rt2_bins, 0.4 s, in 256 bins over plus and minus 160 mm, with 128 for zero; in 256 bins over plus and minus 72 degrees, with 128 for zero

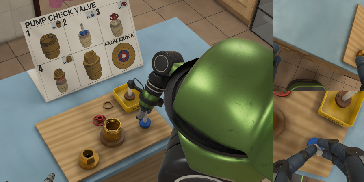R 542 -206 85, 28 -15 -95, 23 -95 22, 3, tips 0 -11 145, 12 6 145, -12 12 146. L 534 256 100, 53 -27 -81, 6 -93 35, 126, tips 0 75 145, 12 -74 147, -12 -74 147. Camera -38 517 1128, 46 -53 -71, -73 -68 4

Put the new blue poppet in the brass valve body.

0 128 128 139 128 128 128 255 128 128 128 128 128 128 128 128 128 128 128 128 128 128 128 0 128 128 128 128 128 128 128 128 128
